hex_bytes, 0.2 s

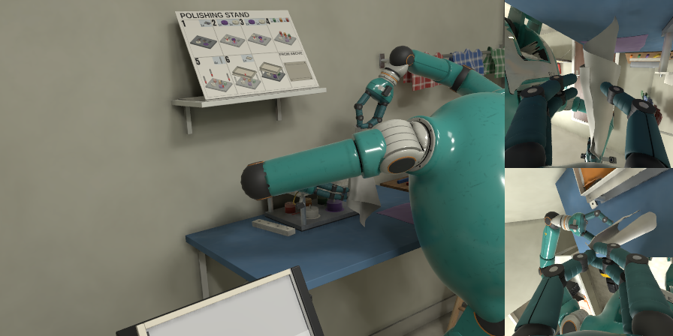R 314 208 1500, -59 79 -15, 77 61 20, 0, tips 0 2 143, 12 15 146, -12 8 144. L 245 411 1471, 95 30 9, -10 -1 100, 34, tips 0 26 146, 12 -25 147, -12 -25 147. Base. Camera 558, -2 21 98, 100 7 0

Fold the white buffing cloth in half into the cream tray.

800800800800800800FFF800800800800800800800800800800800800800800800BBC800800800800800800800800800800800800
